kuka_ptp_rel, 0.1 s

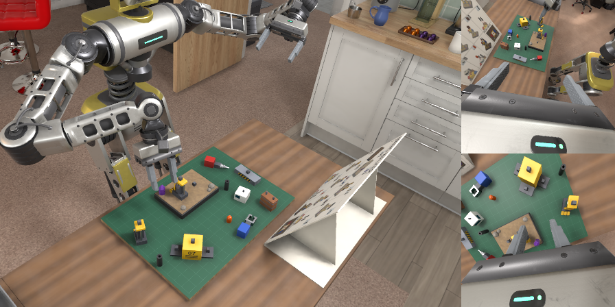R joints 54 61 -54 128 -120 98 73, 407 -257 951, 32 -9 -95, -28 -96 0, 46. L joints 44 64 -10 101 -55 99 -48, 384 271 1142, 3 -80 -59, -100 -4 0, 110. Torso joints 416. Base. Camera 920 -766 1666, -41 65 -64, 79 60 10

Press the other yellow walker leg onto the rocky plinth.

R: PTP_REL {A1 -1.67, A2 2.84, A3 0.39, A4 -0.26, A5 -1.83, A6 -2.14, A7 1.37}
L: PTP_REL {A1 0.02, A2 -0.03, A3 -0.03, A4 -0.06, A5 -0.02, A6 0.02, A7 -0.03}
